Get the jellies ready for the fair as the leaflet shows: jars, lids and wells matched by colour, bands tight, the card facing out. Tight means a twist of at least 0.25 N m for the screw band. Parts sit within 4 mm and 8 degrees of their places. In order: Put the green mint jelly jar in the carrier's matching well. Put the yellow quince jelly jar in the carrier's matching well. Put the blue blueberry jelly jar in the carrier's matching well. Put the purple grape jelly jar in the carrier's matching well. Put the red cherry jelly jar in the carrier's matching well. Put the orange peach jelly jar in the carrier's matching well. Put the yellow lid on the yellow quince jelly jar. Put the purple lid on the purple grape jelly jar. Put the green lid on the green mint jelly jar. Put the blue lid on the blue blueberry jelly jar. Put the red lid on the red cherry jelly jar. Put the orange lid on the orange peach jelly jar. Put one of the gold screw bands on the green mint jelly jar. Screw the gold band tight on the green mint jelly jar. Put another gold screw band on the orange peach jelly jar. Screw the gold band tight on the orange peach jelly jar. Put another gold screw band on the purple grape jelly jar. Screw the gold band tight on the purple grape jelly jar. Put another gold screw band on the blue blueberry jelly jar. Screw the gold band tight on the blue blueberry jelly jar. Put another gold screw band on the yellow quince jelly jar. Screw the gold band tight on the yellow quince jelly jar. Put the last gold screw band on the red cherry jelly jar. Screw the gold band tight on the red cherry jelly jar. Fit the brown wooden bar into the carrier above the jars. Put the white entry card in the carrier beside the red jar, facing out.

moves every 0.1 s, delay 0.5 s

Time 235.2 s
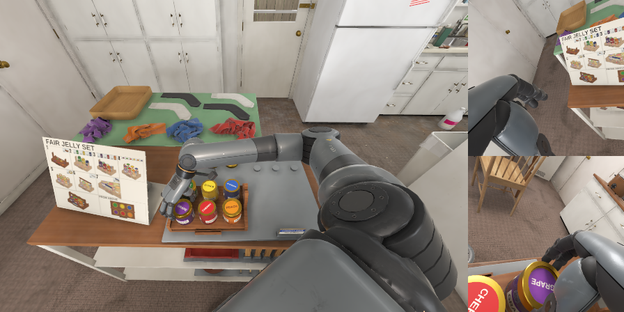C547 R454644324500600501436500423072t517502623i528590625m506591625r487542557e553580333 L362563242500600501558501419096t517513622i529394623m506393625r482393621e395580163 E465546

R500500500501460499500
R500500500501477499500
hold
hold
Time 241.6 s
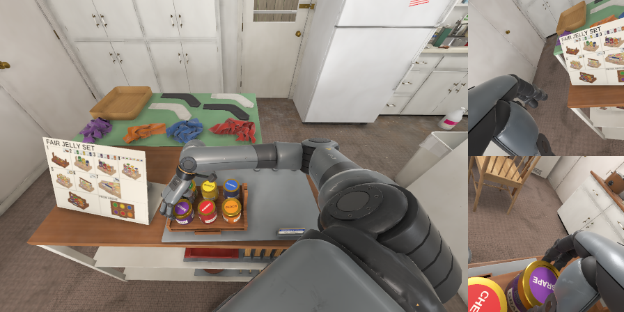C547 R453645324500600500424500435062t516508623i527586624m506586624r487542557e556586330 L361562242500600501558501419096t517513622i529394623m506393625r482393621e394581163 E465546

hold
R499501502500500500500t506526498i499488500m500489499
R499501502500501500500t502509500i500496500m500496500
R499503502499502499500t499499500i500500499m500500499
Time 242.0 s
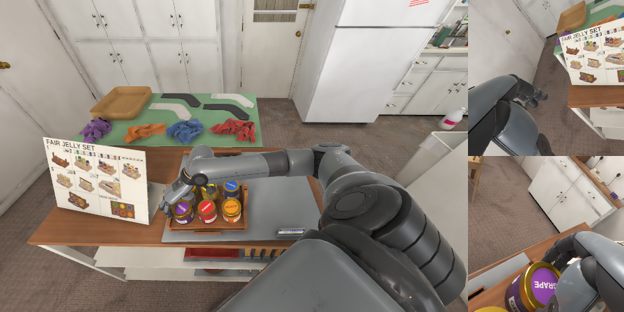C547 R453645324499600501409499458062t511507623i527585624m506586624r486542556e562588327 L361562242500600501558501419096t517513622i529394623m506393625r482393621e394581164 E465546

R501502501t498499500i500501500m500501500
Rt499499500i500502500m500502500
R500500501500501500500t500498499i500502500m500502500
R500498501t501494500i500505500m500505500r500499502
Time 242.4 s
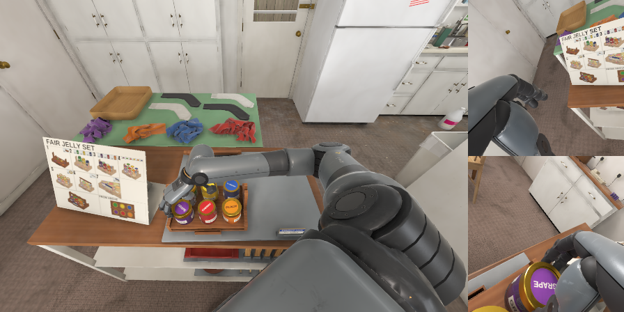C547 R453645323499600500409499458062t512507623i527585625m506586624r486542556e562587327 L362563242500600501558501419096t517513622i529394623m506393625r482393621e395580163 E465546

R500488501t503495500i500505500m500506500r500499505
R501477501t504498501i500502501m500503501r500500506
R502464504500502500500t504501501m500499501r500499506
R505455509500504500500i500499500r500499505
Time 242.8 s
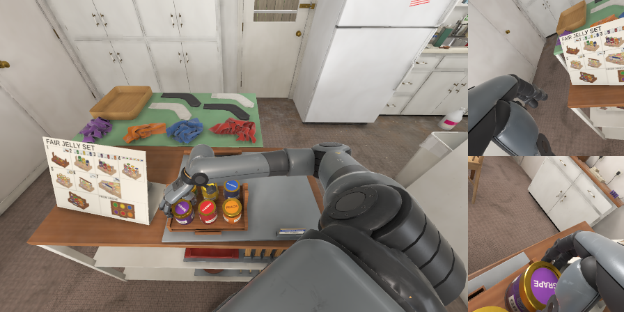C547 R453645323500600500409500459067t511505623i527588624m506588624r486542556e563588327 L362563242500600501558501419096t517513622i529394623m506393625r482393621e395580163 E465546

R510454518500504500500r500499504
R515460528500505499500t501501500
R520471537500505499500
R524483543499505500500
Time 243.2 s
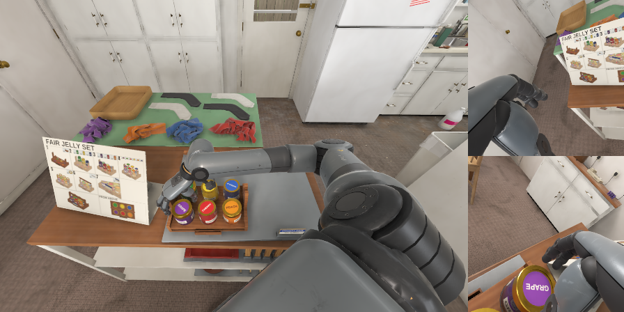C547 R454638324500600500408500460076t514500623i528592625m506593624r487541562e563586327 L362563242500600501558501419096t517513622i529394623m506393625r482393621e395580163 E465546

R526492546499505500500
R527498547500505499500
R527501548500505499500
R526501547500506500500
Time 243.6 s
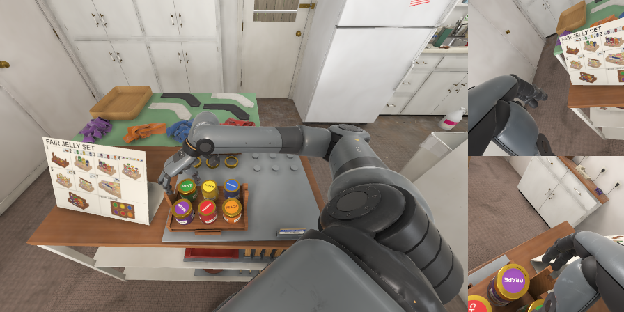C547 R459620333500600500406500467073t516502624i528591625m506591625r487540566e568576330 L362563242500600501558501419096t517513622i529394623m506393625r482393621e395580163 E465546

R526502547500506500500
R527505547500505499500
R526510546500505499500e496500502
R525515544500505499500e494500503
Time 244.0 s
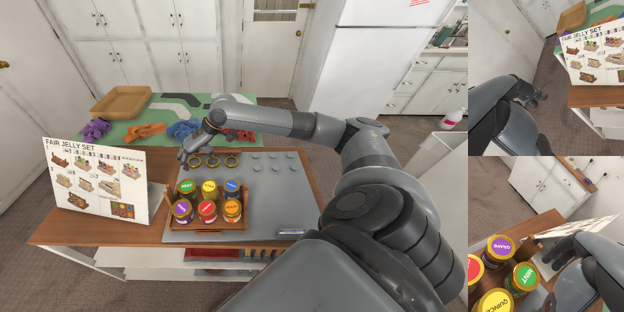C547 R470616353500600500403500474073t517502624i528591625m506591625r487540566e574570329 L362563242500600501558501419096t517513622i529394623m506393625r482393621e395580163 E465546

R524522542500505499500e490507503
R522528538501505499500e488511503
R518536532501505500500
R515542526501505500500
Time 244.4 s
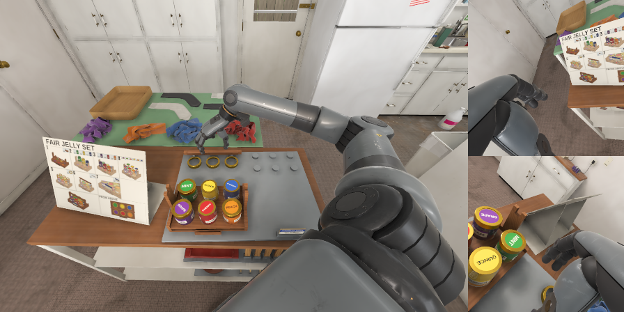C547 R481618374500600499402500482073t517502624i528591625m506591625r487540566e575569328 L362563242500600501558501419096t517513622i529394623m506393625r482393621e395580163 E465546

R511548518500505499500
R507548512501505499500
R503540506501504500500
R501529502501503500500
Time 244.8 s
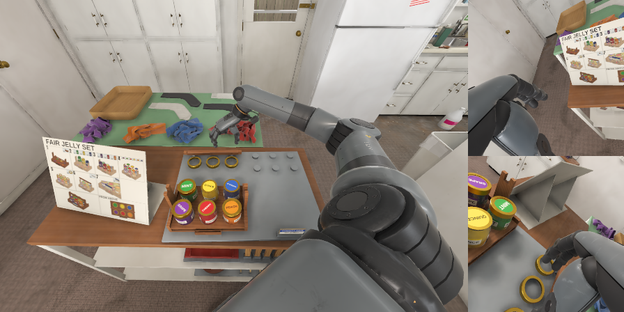C547 R491628392500600499401500490073t517502624i528591625m506591625r487540566e571572330 L362563242500600501558501419096t517513622i529394623m506393625r482393621e395580163 E465546

R500515500
hold
hold
hold
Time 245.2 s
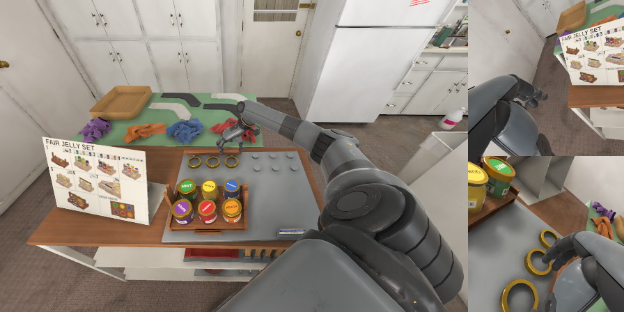C547 R495648400500600498400500497073t517502624i528591625m506591625r487540566e563580330 L362563242500600501558501419096t517513622i529394623m506393625r482393621e395580163 E465546

R500506499t500497500i500503500m500503500
R500512498t500496500i500504500m500504500
R499519498
R500523499501499500500i500501500
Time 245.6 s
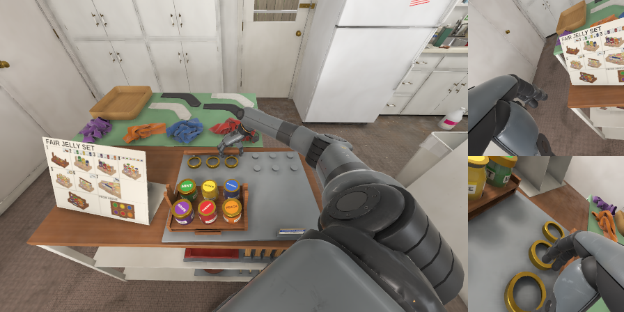C547 R495654400500600499400500499073t517502624i528591625m506591625r487540566e561583329 L362563242500600501558501419096t517513622i529394623m506393625r482393621e395580163 E465546

R500520499
R500515499
R500507499
R500502499
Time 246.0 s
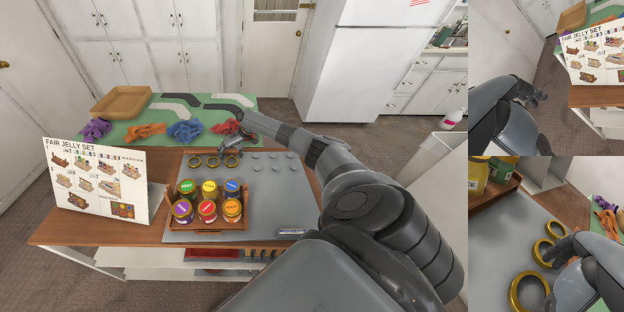C547 R495657400500600499400500499079t516499623i528594625m506594625r487540566e560584329 L362563242500600501558501419096t517513622i529394623m506393625r482393621e395580163 E465546

R500500500
hold
Rt500503500i500497500m500498500
Rt500509500i499491500m500492500
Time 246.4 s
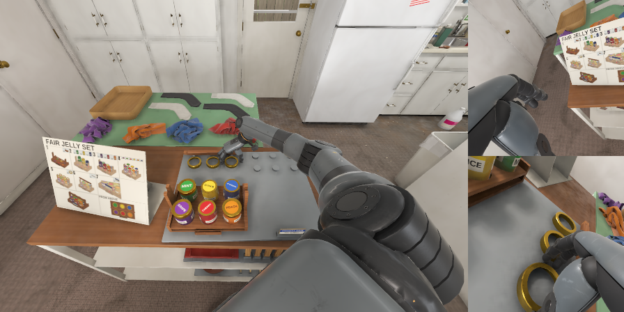C547 R495666399500600500400500498081t516498623i528595625m506595625r487540566e556588328 L362563242500600501558501419096t517513622i529394623m506393625r482393621e395580163 E465546

Rt500503500i500498500m500499500
Rt501513500i500494500m500494499r500500498
Rt501525499i499488500m500488499r500500497
Rt500503500i500495500m500495500r500500501
Rt500506500i500496500r500500501
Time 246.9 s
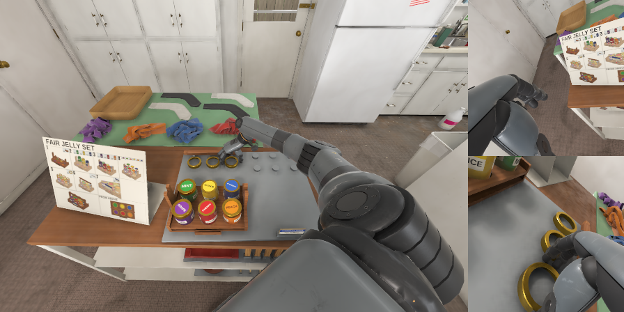C547 R495666399500600500400500498077t517500624i528593625m506594625r487540566e556588328 L362563242500600501558501419096t517513622i529394623m506393625r482393621e395580163 E465546

Rt502519498i499491500m500491499r500500499
Rt503532495i499486499m500486498r500500497
Ri499485500r500500497
Rt502528496i499484499m500485498r500500497
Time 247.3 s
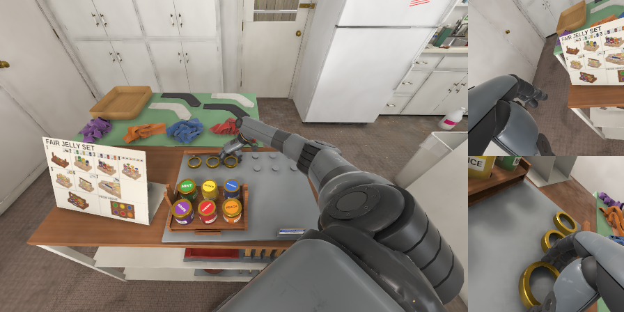C547 R495666399500600500400500498063t516509624i527588625m506588624r487540564e556588328 L362563242500600501558501419096t517513622i529394623m506393625r482393621e395580163 E465546

Rt502523497i499487499m500487498r500500497
R500498500t502520498i499488500m500489499r500500497
R500490500t502517499i499491500m500491499r500500497
R500480498500498500500t502514499i499492500m500492499e512490502
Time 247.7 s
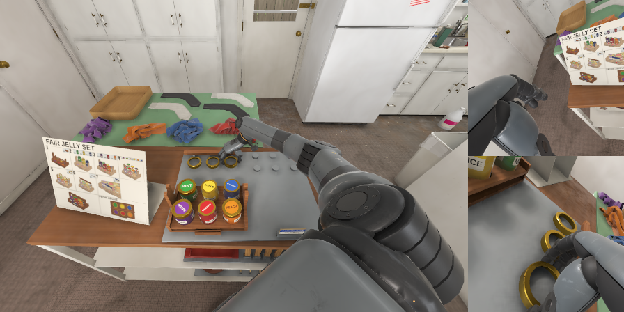C547 R495666399500600500400500498062t517509624i527587625m506588625r487540564e556588328 L362563242500600501558501419096t517513622i529394623m506393625r482393621e395580163 E465546

R500469495500488500500t501513499i499492500m500493499r500501498e508484506
R501459492500477500500t501514499
R500455485500467500500t501516499m500492499r500501499
R500457478499460500500i499491500r500501499
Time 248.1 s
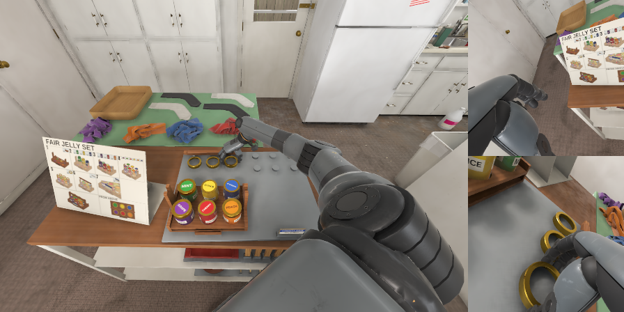C547 R495665399500600500400500498062t516509624i527587625m506588625r487540560e556588328 L362563242500600501558501419096t517513622i529394623m506393625r482393621e395580163 E465546

R500461470499458500500t501517499r500501499
R500466464499458500500r500501499
R501473459498457500500
R501480456498458500500e503492502
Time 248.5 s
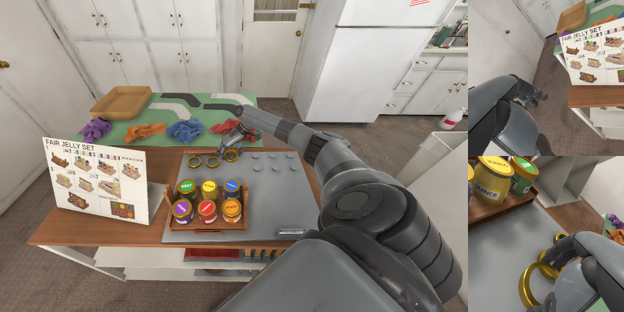C547 R495650396501600501403501474063t517508624i527587625m506588624r487541558e559582330 L362563242500600501558501419096t517513622i529394623m506393625r482393621e395580163 E465546

R501485452499458500500
R500489451499458500500
R500494452499458499500e503486503
R500497455499461499500e501478506
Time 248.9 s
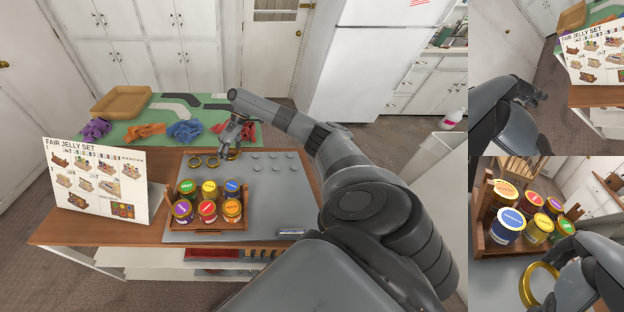C547 R496634383500600502437501422063t517508624i527587625m506588624r486543556e559576333 L362563242500600501558501419096t517513622i529394623m506393625r482393621e395580163 E465546

R501498464498469500500e501483504
R501499474498478500500e499488503
R501500487499489500500e498493502
hold
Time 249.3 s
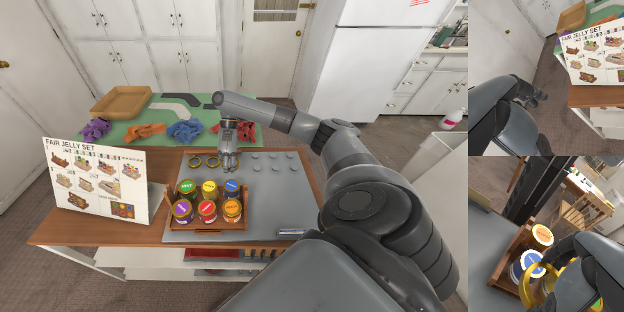C547 R496629362499600501495501400063t517508624i527587625m506588624r486543556e562574333 L362563242500600501558501419096t517513622i529394623m506393625r482393621e395580163 E465546

hold
hold
R499505500500500498500
R499511500500500497500
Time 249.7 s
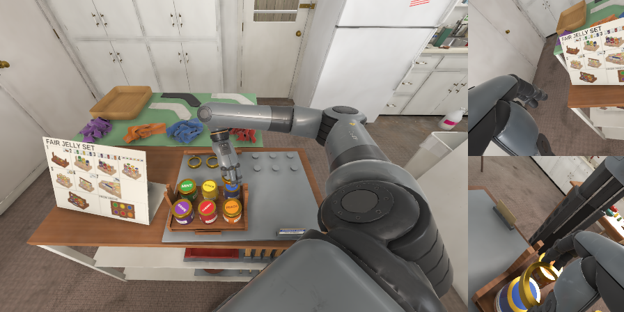C547 R497628348500600501536501407063t517508624i527587625m506588624r486543556e563567335 L362563242500600501558501419096t517513622i529394623m506393625r482393621e395580163 E465546

R498518500500500495500e488504503
R498523500500500494500e485502504 L500500500
R499520501500500495500e487503503
R499514501500500496500
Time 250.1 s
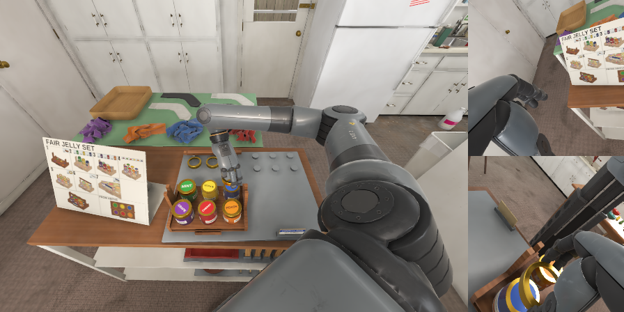C547 R497629348500600500536500407063t517508624i527587625m506588624r486543556e562566335 L362563242500600501558501419096t517513622i529394623m506393625r482393621e395581163 E465546

R500509500
R500507499
R502504500
R503502500
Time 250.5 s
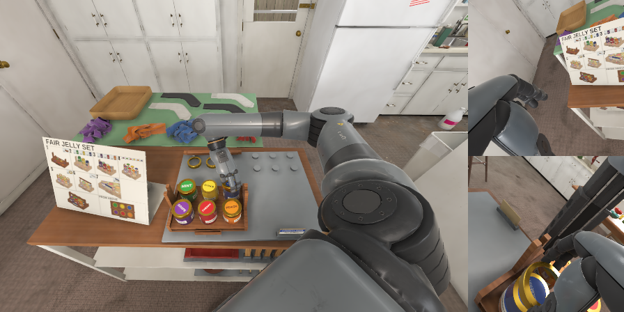C547 R496637348508600500536497407063t517508624i527587625m506588624r486543556e558568336 L362563242500600501558501419096t517513622i529394623m506393625r482393621e395580163 E465546

R502503500501500501500
R501504500500500502500
R501503500500500504500
R501503500500500506500
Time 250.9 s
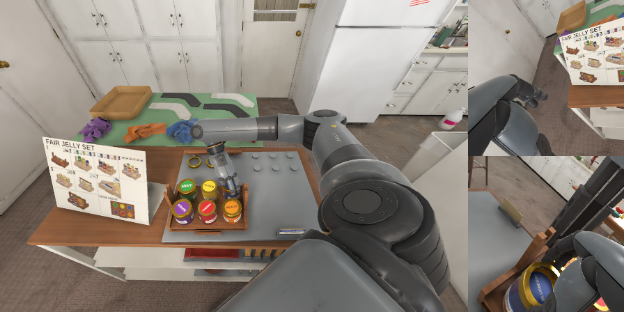C547 R496641348511599500536496407063t516508624i527587625m506588624r486543556e555570336 L362563242500600501558501419096t517513622i529394623m506393625r482393621e395580163 E465546

R501503500500500506500
R501502500500500505500
hold
Rt502518499m500491499
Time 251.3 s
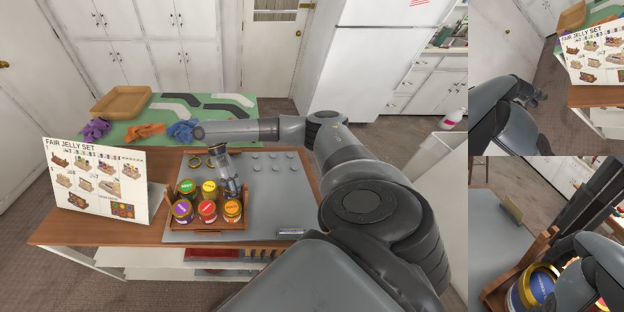C547 R497642348508600500536497407063t516508624i527587625m506588624r486543556e556570336 L362563242500600501558501419096t517513622i529394623m506393625r482393621e395580163 E465546

R500501500
hold
Rt502520499i499490500m500490499
R500502500500504500500t502522498i499489500
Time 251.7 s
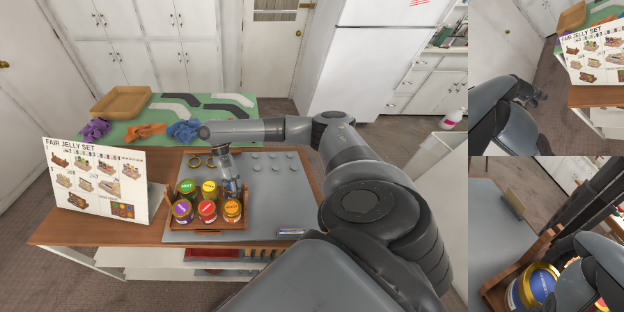C547 R497643348500600500536500407063t516508624i527587625m506588624r486543556e559570335 L362563242500600501558501419096t517513622i529394623m506393625r482393621e395580163 E465546

R500503500500508500500m500489499
R500504500500513500500t503524497i499488499m500488498
R501504500500520500500i499487499
R501504499500531501500
R501503499500542501500t502523498i499489500m500489499
